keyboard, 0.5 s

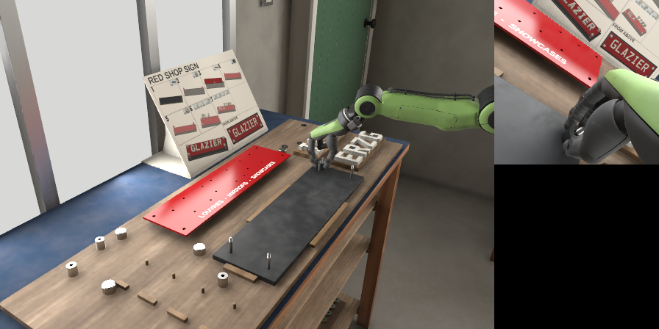R 209 536 1069, 0 100 0, -83 0 56, 10, tips 15 32 125, 24 57 125, 6 57 125, -10 43 56. Base. Camera 579, 0 45 89, 100 -1 0

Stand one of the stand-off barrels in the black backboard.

> z10 thumb -1 -14 2 index 2 12 3 middle 0 6 1
